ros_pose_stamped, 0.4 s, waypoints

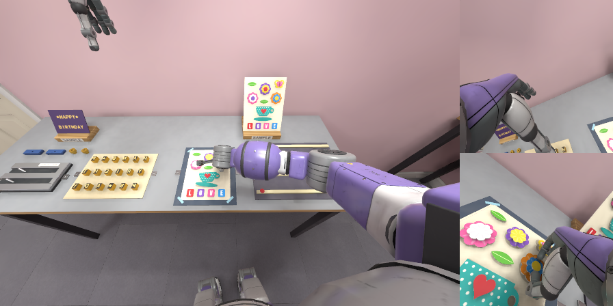R 488 -58 7, 0 0 -100, 98 -19 0, 14, tips 17 26 106, 17 67 107, 6 44 69, -10 41 61. L 552 182 492, 0 0 -100, -100 0 0, 96, tips 15 12 123, 21 -106 124, 4 -106 125, -13 -107 122. Base. Head -11 52. Camera 86 -15 596, 61 -12 -78, -20 -98 0
right_pose: {position: {x: 0.4876, y: -0.0575, z: 0.0068}, orientation: {x: 0.770, y: 0.638, z: 0.001, w: 0.001}}
right_gripper: {position: 0.0140}
right_thumb: {thumb_x: 0.0171, thumb_y: 0.0263, thumb_z: 0.1059}
right_index: {index_x: 0.0174, index_y: 0.0665, index_z: 0.1071}
right_middle: {middle_x: 0.0061, middle_y: 0.0442, middle_z: 0.0686}
right_ring: {ring_x: -0.0098, ring_y: 0.0411, ring_z: 0.0606}
left_pose: {position: {x: 0.5525, y: 0.1821, z: 0.4918}, orientation: {x: 0.707, y: -0.707, z: 0.002, w: 0.000}}
left_gripper: {position: 0.0960}
left_thumb: {thumb_x: 0.0151, thumb_y: 0.0120, thumb_z: 0.1231}
left_index: {index_x: 0.0211, index_y: -0.1057, index_z: 0.1242}
left_middle: {middle_x: 0.0040, middle_y: -0.1062, middle_z: 0.1253}
left_ring: {ring_x: -0.0125, ring_y: -0.1069, ring_z: 0.1215}
base: {forward: 0.0000, left: 0.0000, turn_left: 0.000}
head: {pan: -0.198, tilt: 0.899}

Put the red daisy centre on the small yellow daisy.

right_pose: {position: {x: 0.4693, y: -0.0738, z: 0.0402}, orientation: {x: 0.770, y: 0.638, z: 0.001, w: 0.001}}
right_gripper: {position: 0.0169}
right_thumb: {thumb_x: 0.0163, thumb_y: 0.0247, thumb_z: 0.1067}
right_index: {index_x: 0.0165, index_y: 0.0697, index_z: 0.1078}
right_middle: {middle_x: 0.0061, middle_y: 0.0432, middle_z: 0.0736}
right_ring: {ring_x: -0.0098, ring_y: 0.0402, ring_z: 0.0657}
left_pose: {position: {x: 0.5525, y: 0.1821, z: 0.4917}, orientation: {x: 0.707, y: -0.707, z: 0.002, w: 0.000}}
